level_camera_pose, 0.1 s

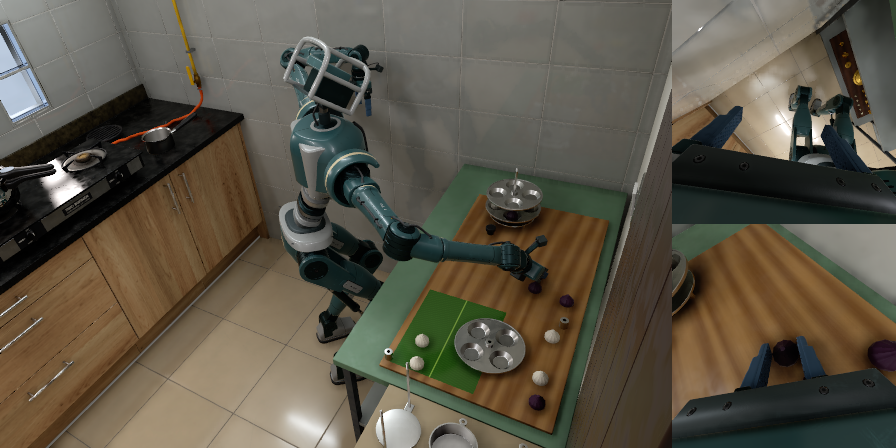R 470 1106 1102, 58 71 41, 58 0 -82, 36. L 4 876 1861, 0 100 0, 28 0 -96, 110. Base. Camera 1143, -7 61 79, 99 12 0
R618777525558571541558500418036 L501719715500600500528500404110 B500500500

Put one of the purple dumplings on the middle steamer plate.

R618777525558571541558500418033
